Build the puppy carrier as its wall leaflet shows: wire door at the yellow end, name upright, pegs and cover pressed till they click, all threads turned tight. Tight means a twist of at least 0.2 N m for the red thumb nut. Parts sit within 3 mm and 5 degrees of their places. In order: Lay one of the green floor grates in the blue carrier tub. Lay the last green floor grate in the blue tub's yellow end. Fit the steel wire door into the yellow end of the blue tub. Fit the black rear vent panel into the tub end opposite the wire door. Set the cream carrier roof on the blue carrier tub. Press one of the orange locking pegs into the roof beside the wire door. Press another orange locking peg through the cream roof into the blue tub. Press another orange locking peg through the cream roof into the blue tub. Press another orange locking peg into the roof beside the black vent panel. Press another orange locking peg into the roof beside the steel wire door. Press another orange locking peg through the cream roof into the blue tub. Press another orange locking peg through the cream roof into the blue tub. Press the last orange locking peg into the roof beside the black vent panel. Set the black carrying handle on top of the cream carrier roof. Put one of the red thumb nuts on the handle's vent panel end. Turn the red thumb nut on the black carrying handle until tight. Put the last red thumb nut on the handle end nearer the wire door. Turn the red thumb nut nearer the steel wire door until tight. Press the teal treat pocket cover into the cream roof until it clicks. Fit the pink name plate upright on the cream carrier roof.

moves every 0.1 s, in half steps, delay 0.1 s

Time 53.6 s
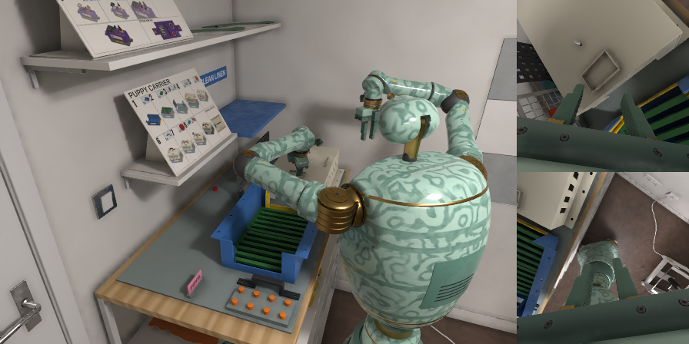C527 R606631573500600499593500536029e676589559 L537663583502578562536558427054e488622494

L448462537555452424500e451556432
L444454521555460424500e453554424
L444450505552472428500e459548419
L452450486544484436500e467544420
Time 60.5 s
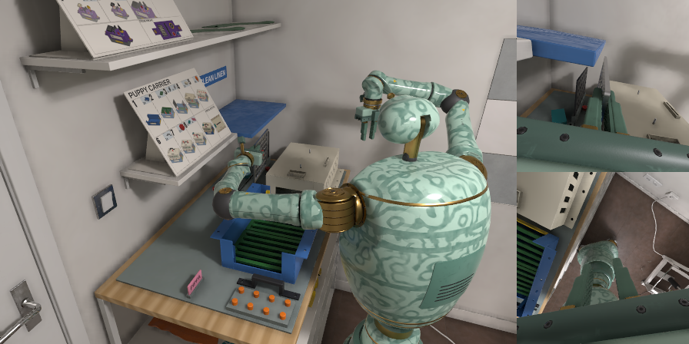C527 R606631573500600499593500536029e676589559 L501641595532500595595507469006e475637470

L549424481
L554434480
L566458475497504495500
L575480472492506491500
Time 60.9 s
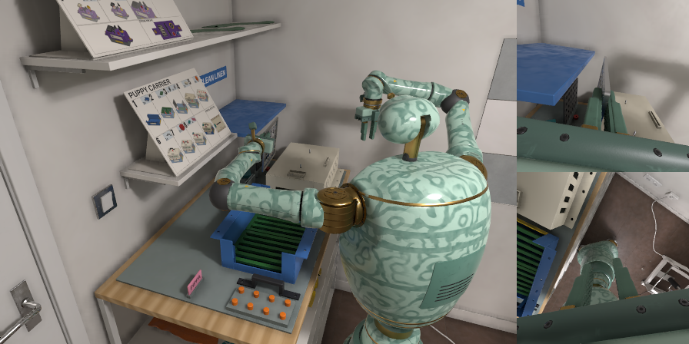C527 R606631573500600499593500536029e676589559 L513628590533501594594506467006e474628468

L564494475492506491500
L547498482496504493500
L524500490
hold
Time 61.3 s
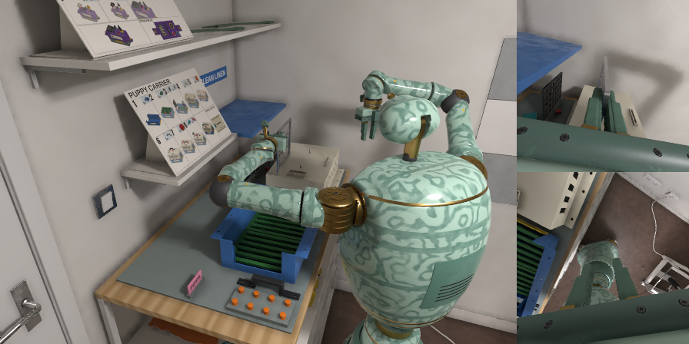C527 R606631573500600499593500536029e676589559 L523628586536504593593500464006e474627468

hold
hold
hold
R501492498 L501490498
R501480496e500480494 L501478498e502480499
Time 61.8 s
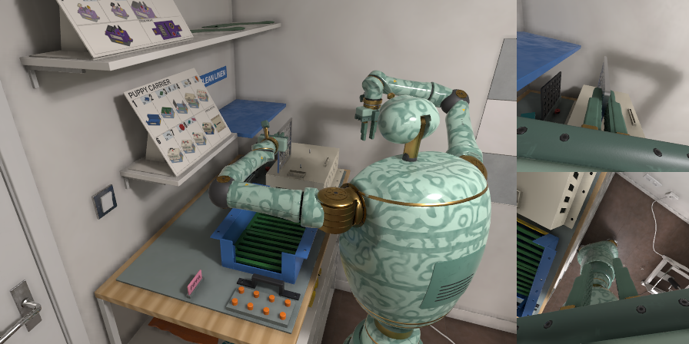C527 R606630573500600499593500536029e676589559 L523627586536503593593500464006e474627468

R501468496e500466492 L503464497e505470497
R503456497e501456490 L504452495e507464498
R503450497e500452487 L501448496e507458498
R501448498e498452487 L501448498e507456498
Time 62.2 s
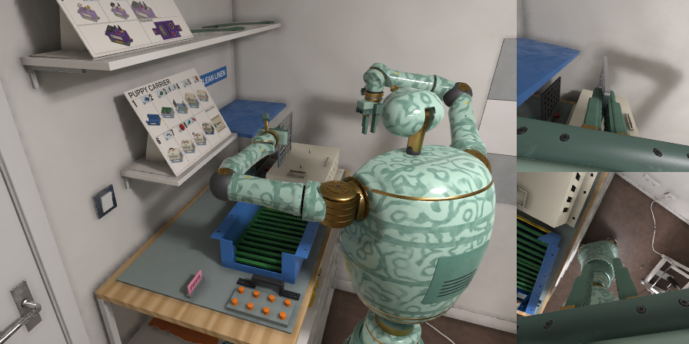C527 R607621573500600499593500536029e676580556 L523618586536503593593500464006e475618467

R498454499e497456489 L500454500e507460498
R500462500e500460494 L500462500e504466499
R500460500502500501500e500458492 L501458498e505462497
R501460498e500458492 L501456498e505464497
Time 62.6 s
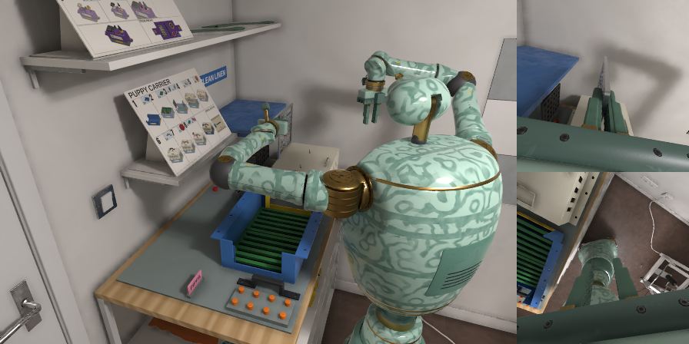C527 R606611573500600500593500536029e675570554 L523609586536503593593500464006e477609467

R501460498e500458494 L501456498e504464499
R500458500e498458493 L500458500e504462499
R500462500e498460493 L500462500e504464499
R501462498e500462494 L500462500e504464499
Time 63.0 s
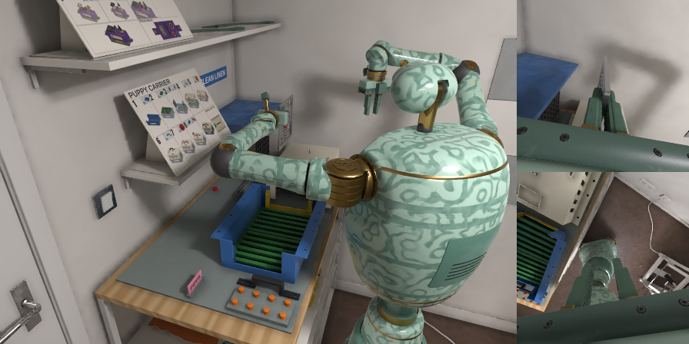C527 R606603573500600500593500536029e675561553 L523600586536503593593500464006e478600467

R501462498e499460496 L501460498e504464499
R501458498e497456495 L501456498e504460499
R500456500e497456495 L501456498e504460499
R502458501e497458495 L500458500500500500500e504462499
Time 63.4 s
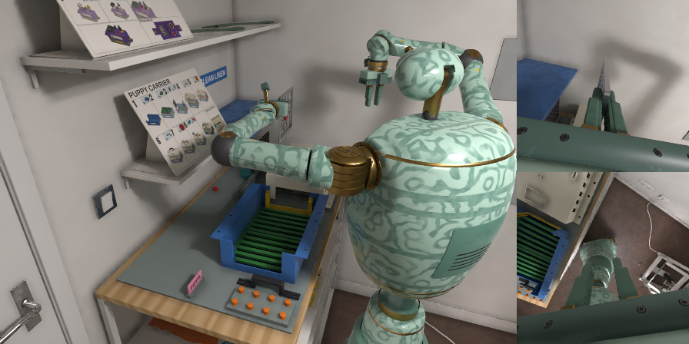C527 R606594573500600500593500536029e675552552 L523591586536503593593500464006e479591466

R502464501498500499500e499460496 L500462500e504466499
R500472500e501464498 L500470500e502472499
R501482498e500476500 L500482500e502486501
R501492498e502490501 Le502498501
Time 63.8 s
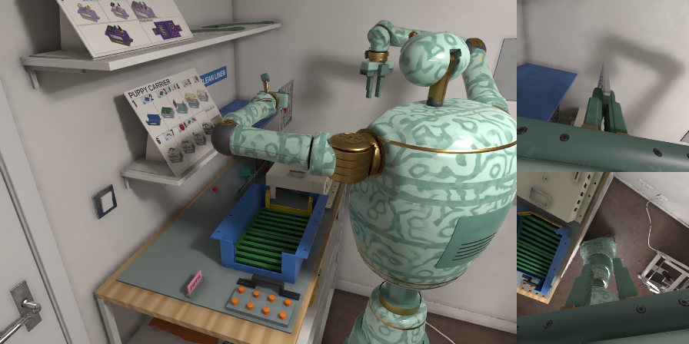C527 R606588573500600499593500536029e674544551 L523585586536504593593500464006e479584466

hold
hold
hold
hold
L511512491500488500500e502560501
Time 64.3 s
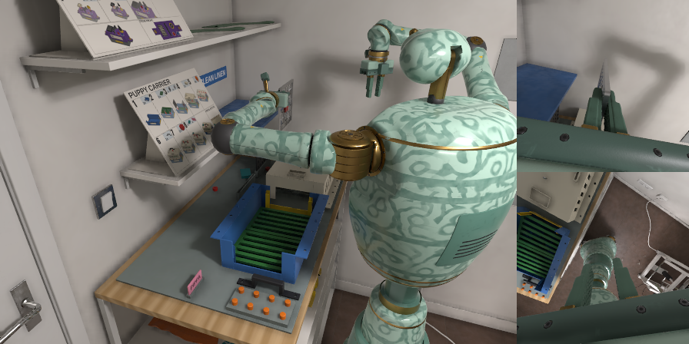C527 R606588573500600499593500536029e674544551 L523585586536504593593500464006e479584466

L515530484500474500500e508614500
L516548473500456500500
L518556466502442499500
L522560461505436497500
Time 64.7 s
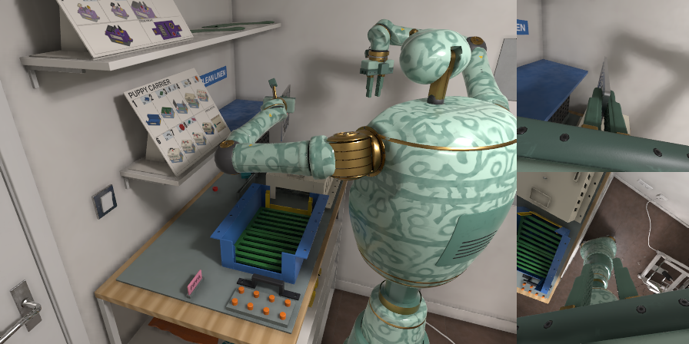C527 R606588573500600499593500536029e674544551 L526594582512506599599501488006e485611468

L527560458504436499500
L530562455502436499500e598608543
L530564453502438499500
L531564451502438501500
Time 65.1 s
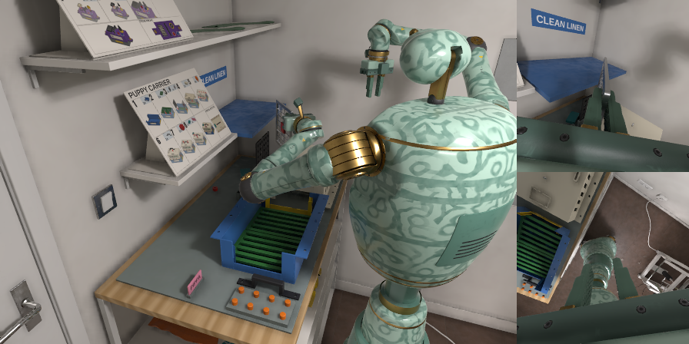C527 R606588573500600499593500536029e674544551 L531607573464504593593500536006e505635476

L534566449502436501500
L536566448502436501500e640566514
L538566447502438501500e636548506
L538560449500442500500e629534500
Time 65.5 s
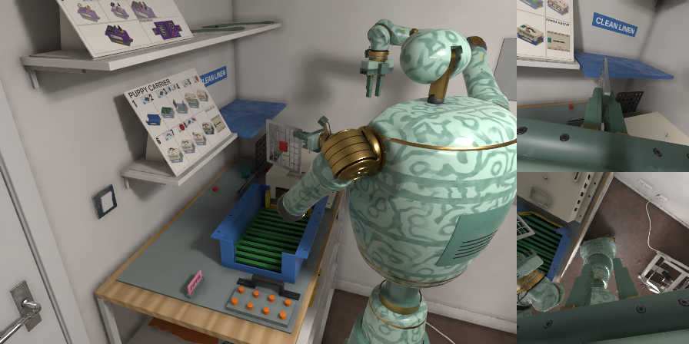C527 R606588573500600499593500536029e674544551 L535620564428504570570500572006e528648479

L536556456500448500500
L529550473501464502500
L521544492501482502500
L511540505
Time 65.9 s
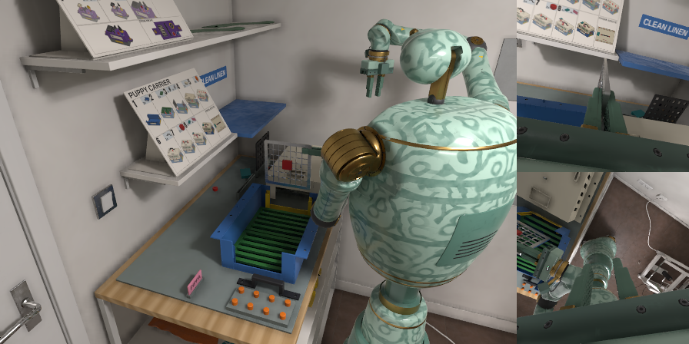C527 R606588573500600499593500536029e674544551 L542634555407503536536500593006e554653478

L505532510e503496505
L504518507e496496507
hold
hold
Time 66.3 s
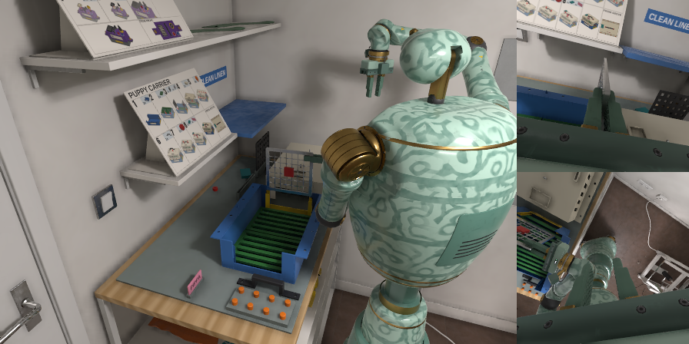C527 R606588573500600499593500536029e674544551 L543640556406504535535499594006e555653478

hold
L500498500499500502500
L499500504498500499500
L500500508499500498500
L501500511499498496500
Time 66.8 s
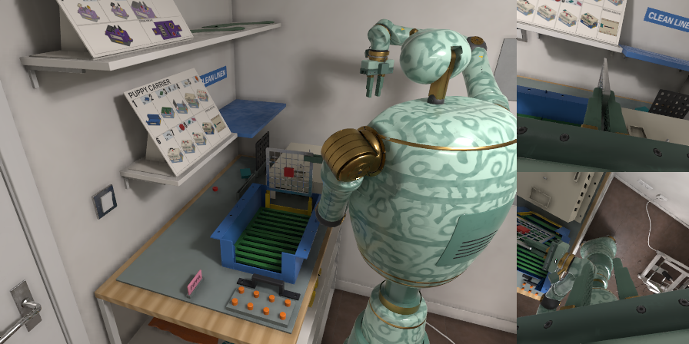C527 R606588573500600499593500536029e674544551 L543641557407505535535500594006e555653479

L500502508e501492511
L501506502e494496505
L500508500
L498508499
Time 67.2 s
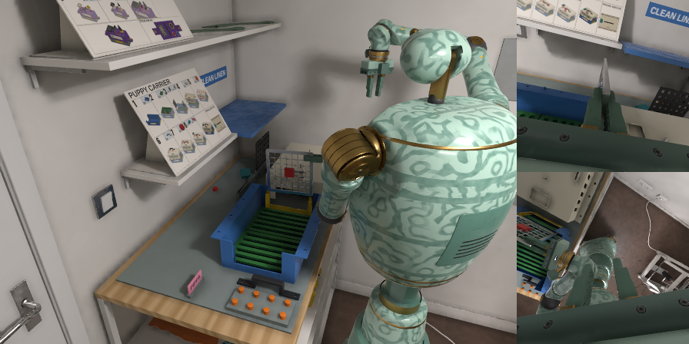C527 R606588573500600499593500536029e674544551 L544642559406507534534500594006e555652480

L499510498
L501510498
L501508498501500504500
L502506499502500509500
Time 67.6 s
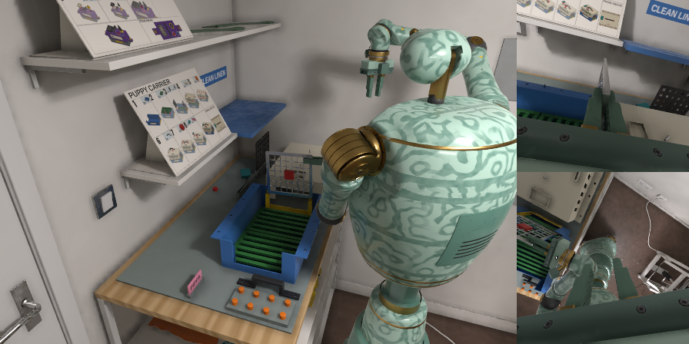C527 R606588573500600499593500536029e674544551 L543644559406507534534500594006e555652480

L502506499504500509500
L503504503
L504500507
L506498508
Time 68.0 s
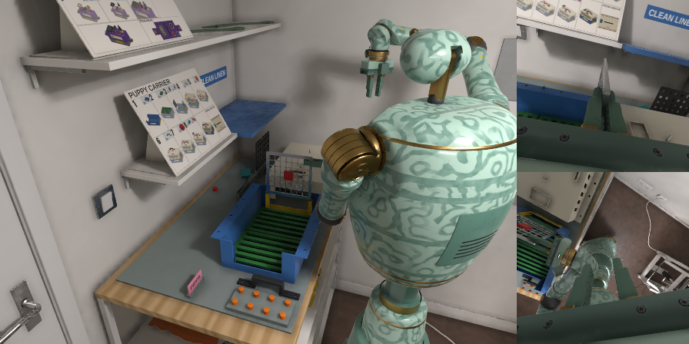C527 R606588573500600499593500536029e674544551 L544646559406502534534500594006e555652480

L505500506e497494510
L503506503e493496508
L502508501e495500503
L502510501e498500499
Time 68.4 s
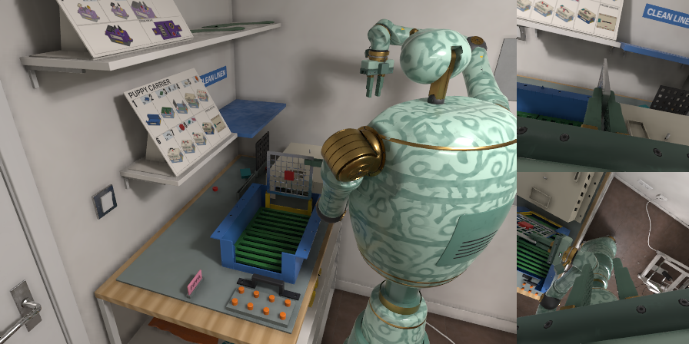C527 R606588573500600499593500536029e674544551 L544647560406502534534501594006e555651481

L502510499
L501510498
L501510498
L499508496
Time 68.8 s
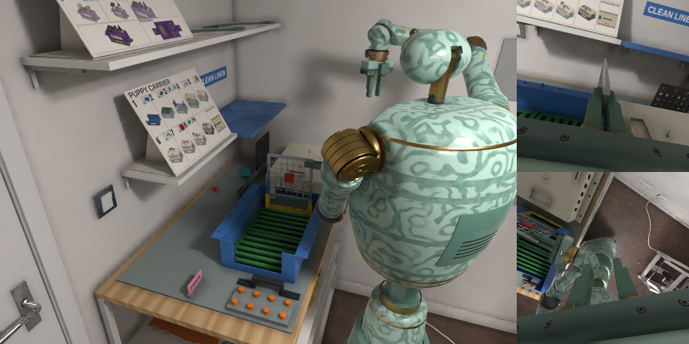C527 R606588573500600499593500536029e674544551 L545649560406502534534501594006e555651481

L500506494
L499504496
hold
hold
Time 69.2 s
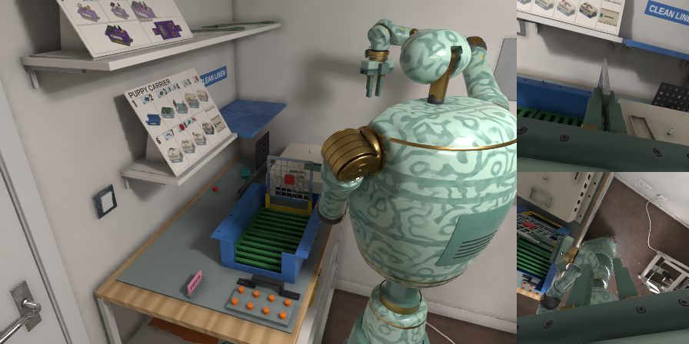C527 R606588573500600499593500536029e674544551 L545651559406502534534500594006e555652480

hold
L501518498
L499540498e499502498
L499552498e498500501
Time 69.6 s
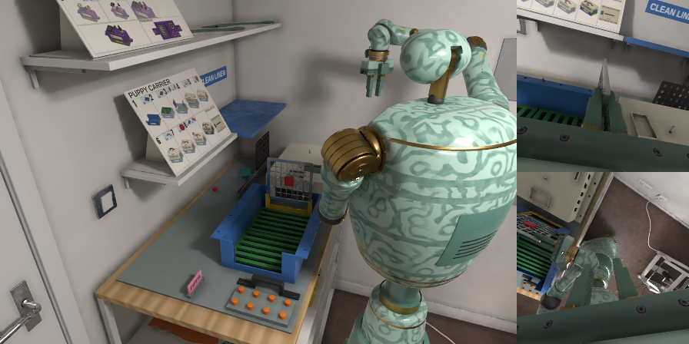C527 R606588573500600499593500536029e674544551 L544655559406502534534500594006e555652480

L501554498e499496504
L501548498502502501500e500496506
L501538498e501496504
L501526498e503498505
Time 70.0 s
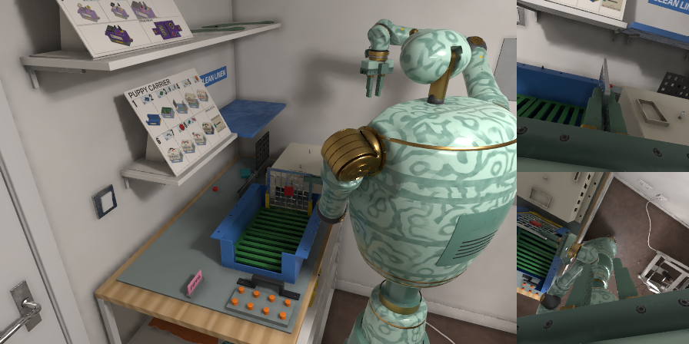C527 R606588573500600499593500536029e674544551 L544665559406502535535499594006e555652481

L501518498e503498505
hold
hold
hold
L500502500500500500529
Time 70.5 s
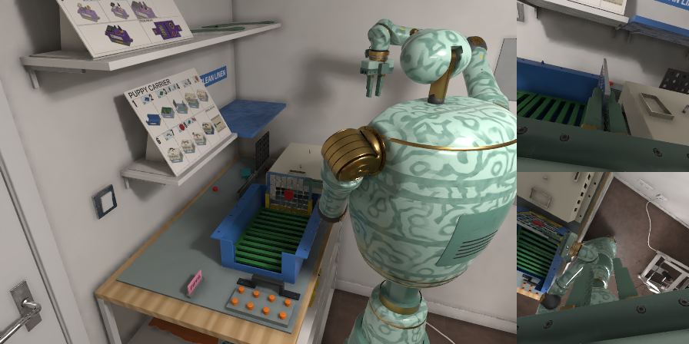C527 R606588573500600499593500536029e674544551 L544668559406502535535499594006e556651481

hold
hold
hold
L502484499
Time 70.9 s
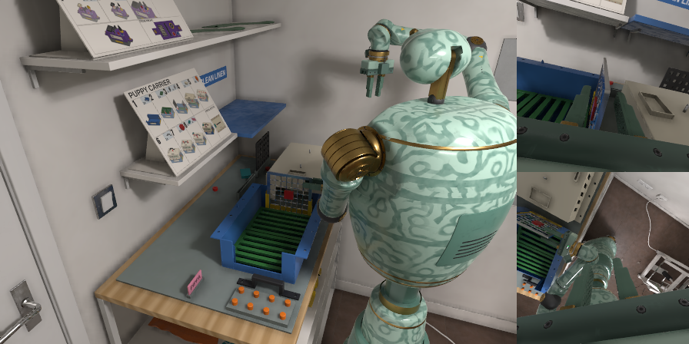C527 R606588573500600499593500536029e674544551 L544669559406502535535499594035e556651481

L507458496
L510428495
L510396495500498500500
L507382496e487490515
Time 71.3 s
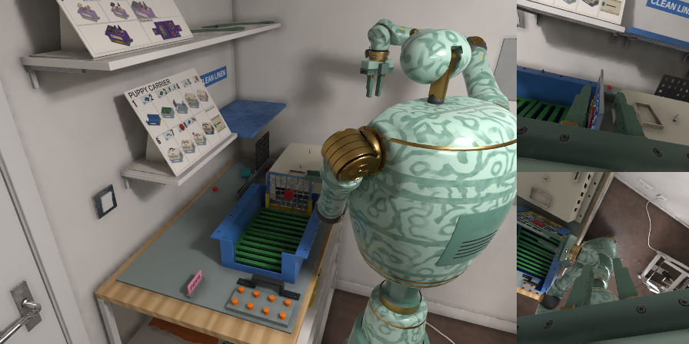C527 R606588573500600499593500536029e674544551 L546654558406502535535499594035e554651481

L504384499e485484523
L500404500e491484522
L500432500e497488518
L501458498
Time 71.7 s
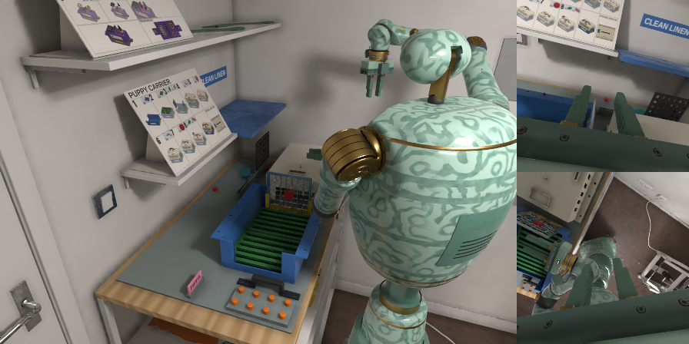C527 R606588573500600499593500536029e674544551 L547633558406502535535499594035e552648485

hold
L500496500
hold
hold
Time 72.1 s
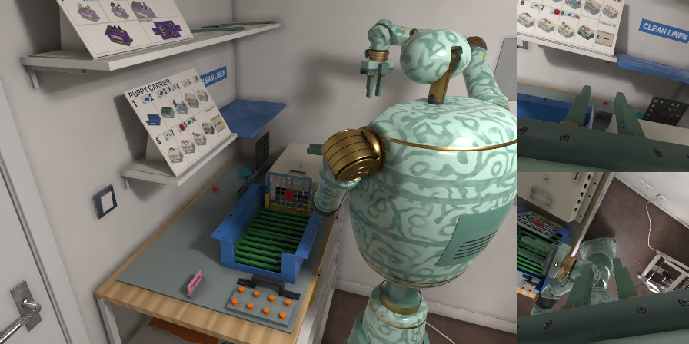C527 R606588573500600499593500536029e674544551 L547631558406502535535499594035e552648486

hold
hold
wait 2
L487486500500510500500
L470466502500522500500e438502490
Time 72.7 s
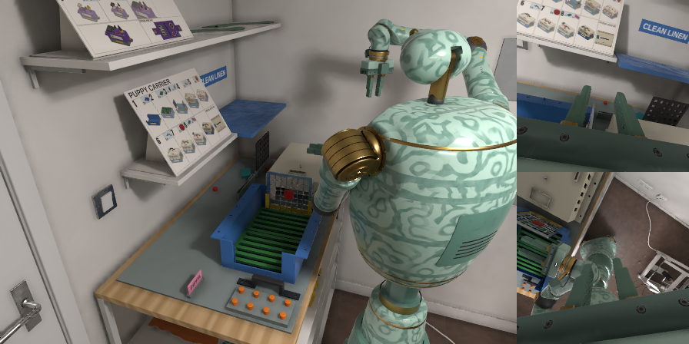C527 R606588573500600499593500536029e674544551 L547631558407502535535499594035e552648486

L453440505501536502500
L440422507503548505500
L435414508503554505500
L436412506503554505500e338426471
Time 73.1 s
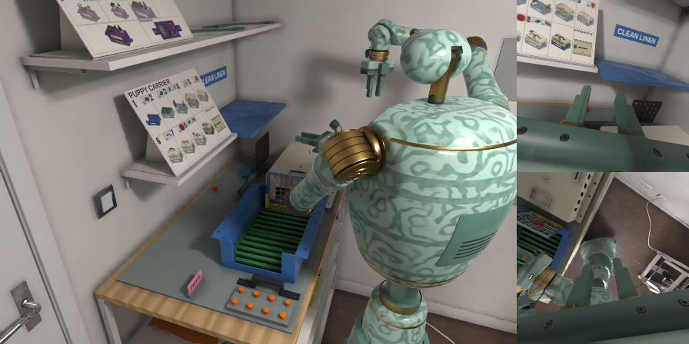C527 R606588573500600499593500536029e674544551 L534615560425499566566500575035e522643483

L438410505503554505500e338404457
L441410504503556505500e342384433
L441414502503554505500
L439412501500554506500
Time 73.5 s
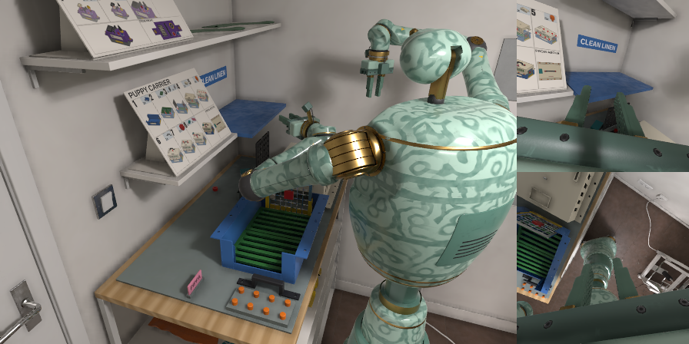C527 R606588573500600499593500536029e674544551 L521596561458495591591502542035e489619469

L442414500500556506500
L442414498501556504500
L447420497501550504500
L453430497501544502500
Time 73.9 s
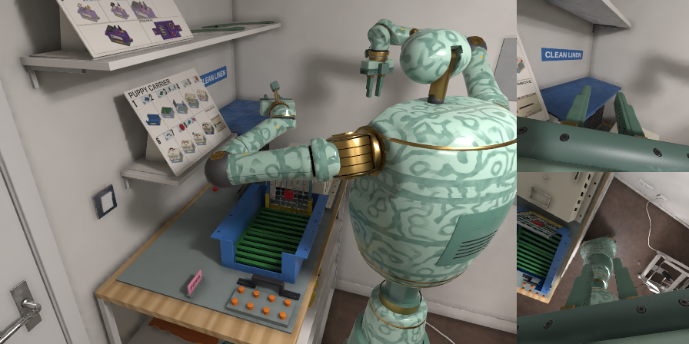C527 R606588573500600499593500536029e674544551 L510578560497494600600506504035e475596444

L464448496501532502500
L476464497502522501500
L487482500502512501500
hold
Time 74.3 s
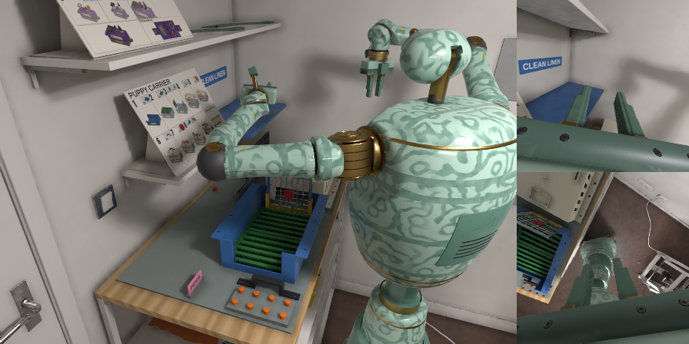C527 R606588573500600499593500536029e674544551 L504570560515492599599507486035e474589438

hold
hold
B501499499
B505497495
B509493489
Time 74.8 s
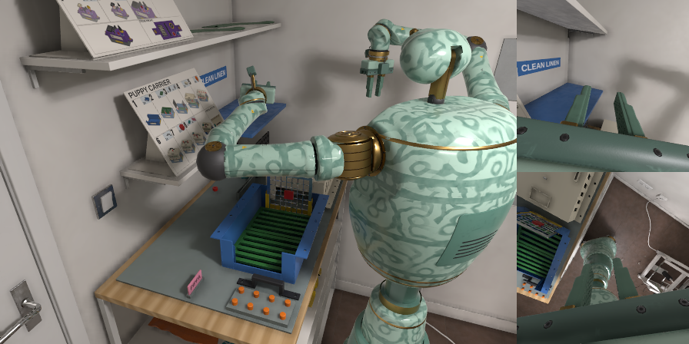C527 R607588573500600499593500536029e675544552 L504570560515492599599507485035e474589439

B514489484
B518486480
B522484476
B524482473
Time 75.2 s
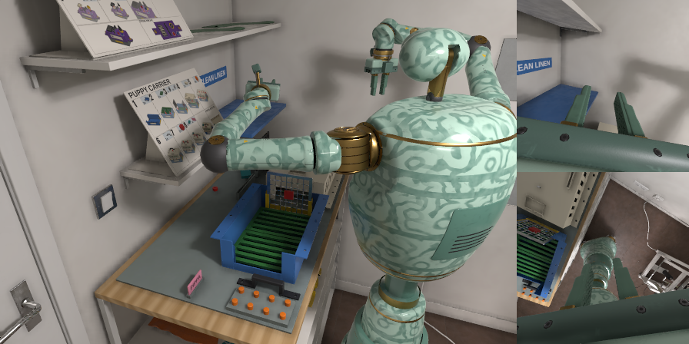C527 R615588582500600499595500531029e683544557 L512570574520492598598507480035e476589457

B526480472
B526480471
L502498499 B525481471
B523482474
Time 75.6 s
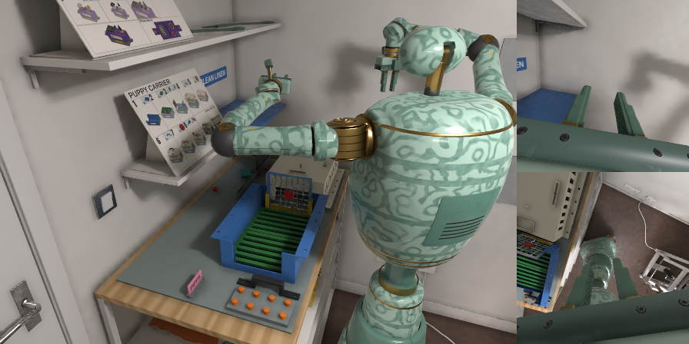C527 R630588595500600499597500523029e695544564 L526570596529492595596507472035e480589482

B521484477
B518486480
B514489484
B510493489
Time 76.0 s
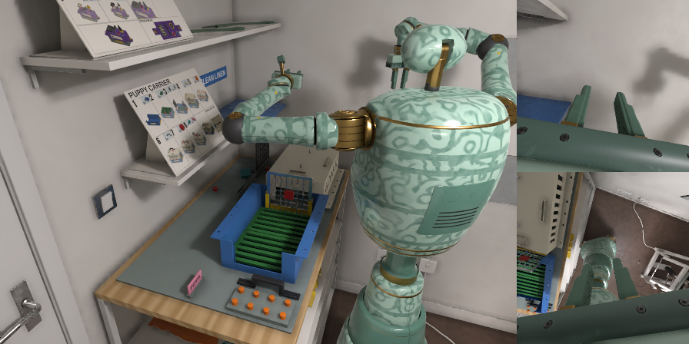C527 R642588604500600499599500516029e705544568 L539570612535492593594507465035e485589500

hold
hold
hold
hold
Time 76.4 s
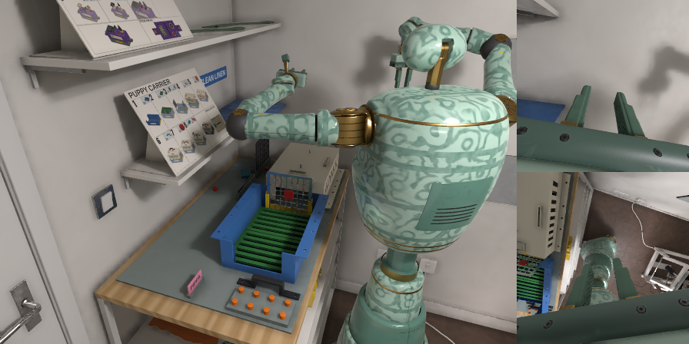C527 R644588605500600499599500515029e706544569 L541570615536492593593507464035e485589502

hold
hold
hold
hold
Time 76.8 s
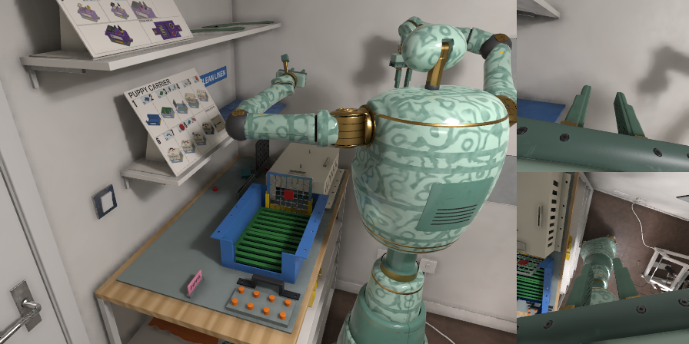C527 R644588605500600499599500515029e706544569 L542570615536492593593507464035e485589502

hold
hold
hold
R500504500 L500504500
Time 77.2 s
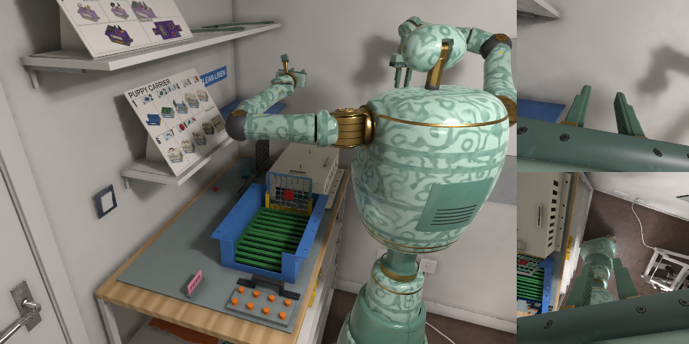C527 R644588605500600499599500515029e706544569 L541570615536492593593507464035e485589502

R501512498e500512500 L500512500e499520502
R500522500e499524502 L500522500e501536504
R500534500e501534502 L500534500e499548504
R499542502e503540505 L500542500e499552502
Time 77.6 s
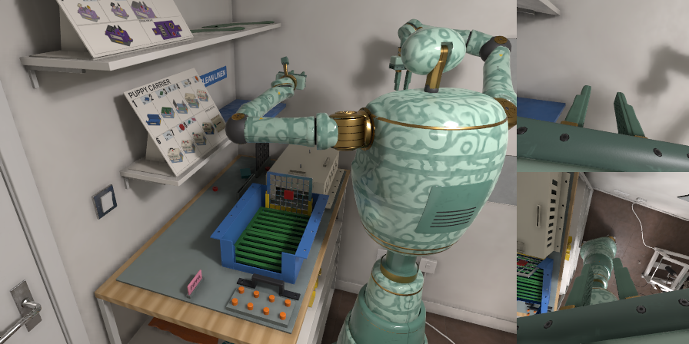C527 R644592605500600499599500515029e706549569 L541574615536492593593507464035e485596503

R500550500e504546507 L502552501e499558502
R501546498e503544505 L502546501e499552504
R502544499e503544505 L500544500e499550504
R502544501e502544507 L501546498e499552502
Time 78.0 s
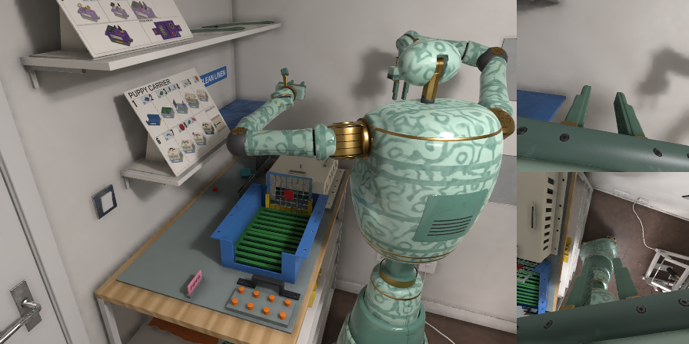C527 R644602605500600499599500515029e707559571 L541585615536492593593507464035e485607504

R500540500e502540507 L501540498e499548502
R499536498e500538506 L500534500e499542504
R501534498e501538504 L500534500e498540506
R502542501e502542507 L500542500498500499500e499548504
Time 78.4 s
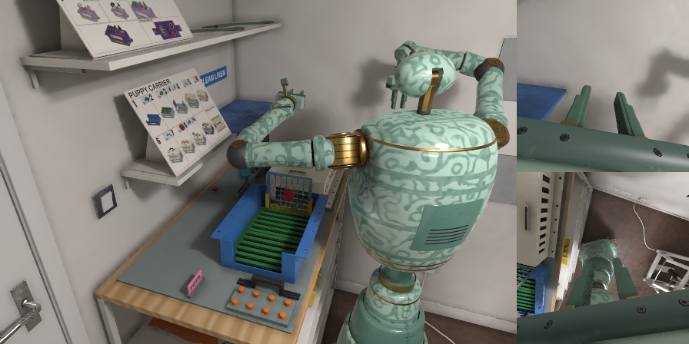C527 R644611605500600499599500515029e707568572 L541594615536492593593507464035e485617504

R500542500498500499500e502542509 L500542500e499548504
R500536500e502538507 L500536500e497542503
R501534498e503538505 L501534498e497540503
R501538498e504542507 L501538498e497544503
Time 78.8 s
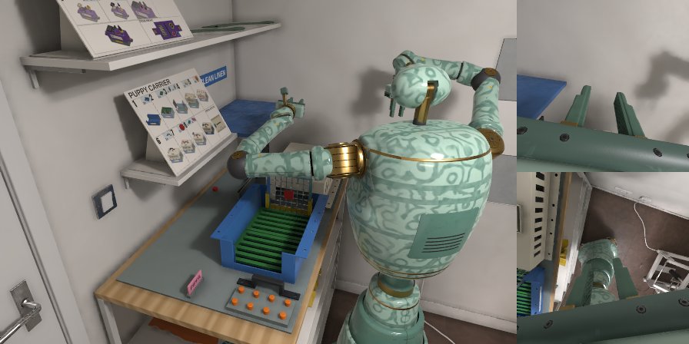C527 R644620606500600499599500515029e708577573 L541603615536493593593507464035e484627505

R500540500e504542507 L502540499e497546503
R500540500e504542507 L502540501e497546503
R501540498e504542507 L500538500e497546503
R501540498e505544510 L501540498e497548503
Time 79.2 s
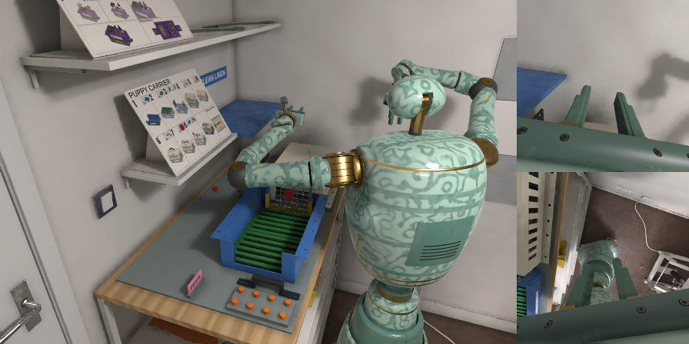C527 R644629606500600499599500515029e709586575 L541612615536493593593507464035e484637506

R501536498e504542509 L501536498e497546503
R501534498e504540507 L501532498502500501500e496544505
R501524498e503536505 L501524496e496540505
R501512496502500501500e503522503 L501512496e499528504
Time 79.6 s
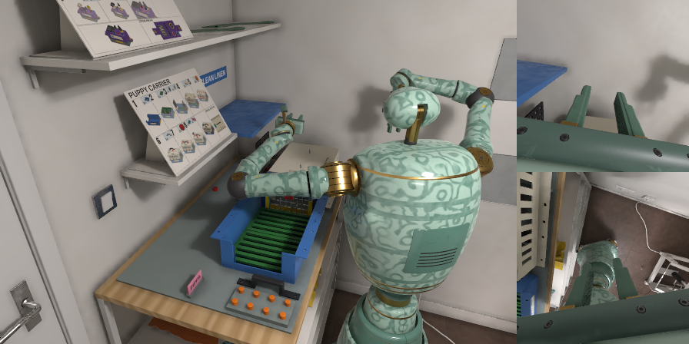C527 R644637605500600499599500515029e709595577 L541619615536492593593507464035e483647507

L501502496e499514502
hold
hold
hold
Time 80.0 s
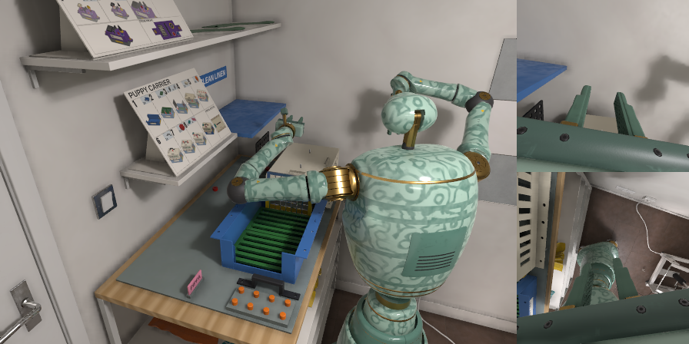C527 R644637605500600500599500515029e710596577 L542620614536492593593507464035e483648507

hold
hold
L499502502
L499508510499500498500e501496504
L499516518497500497500e500490508
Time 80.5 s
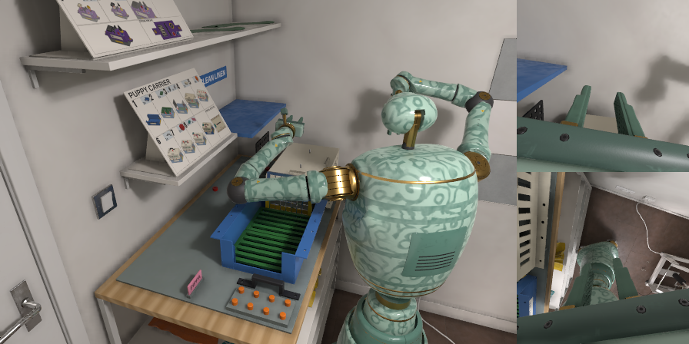C527 R644638605500600499599500515029e710596577 L541621615536492593593507464035e483648507

L497524524495500496500e500486513
L495532530493500496500e500484515
L493536531493500496500e500480513
L489542530492500498500e500478513
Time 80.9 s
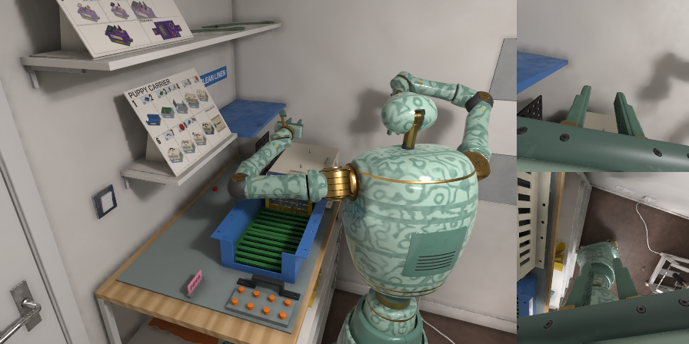C527 R644638605500600499599500515029e710596577 L541627621536495593593503464035e483645510

L486544525492500500500e500480508
L485544523491500502500e500480508
L484536518491500502500e500480506
L486530513e499484502
